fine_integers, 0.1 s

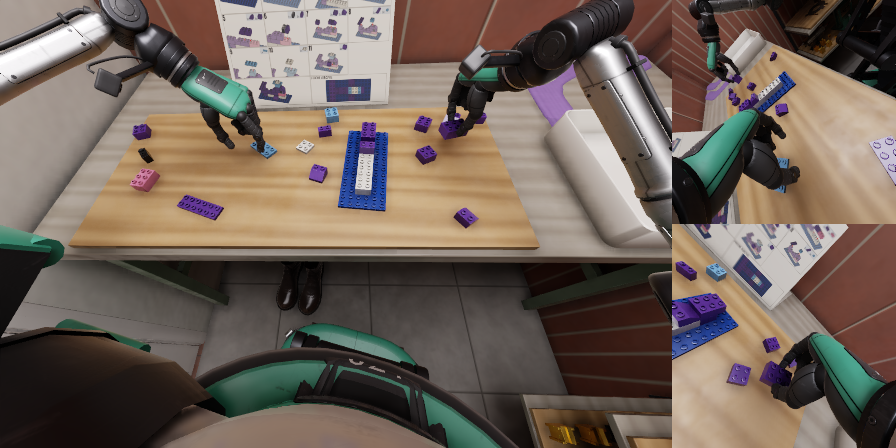R 601 -99 91, 2 0 -100, 91 42 1, 15, tips 15 25 124, 17 65 125, 7 44 64, -10 41 58, -22 41 52. L 450 306 89, 0 0 -100, -7 100 0, 32, tips 15 -14 124, 15 -79 125, 6 -44 74, -10 -40 66, -21 -39 59. Base. Camera 141 20 421, 46 16 -87, 25 -97 -4
60091,-9932,9056,16785,26362,80,1472,1469,2479,12420,1659,6539,12531,657,4364,6430,-967,4083,5754,-2154,4057,5179,45033,30593,8872,-1069,31359,61,3241,1516,-1389,12415,1544,-7866,12538,641,-4394,7386,-976,-4024,6580,-2136,-3938,5947,0,0,0

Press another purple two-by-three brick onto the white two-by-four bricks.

58612,-7715,9416,14443,27759,147,37,1694,4699,11810,1893,4420,11807,656,4456,6357,-972,4165,5621,-2121,4065,5155,43091,35682,8845,-939,31462,149,3256,1538,-1339,12413,1625,-7827,12533,641,-4406,7335,-981,-3979,6519,-2079,-3941,5905,0,12,-3
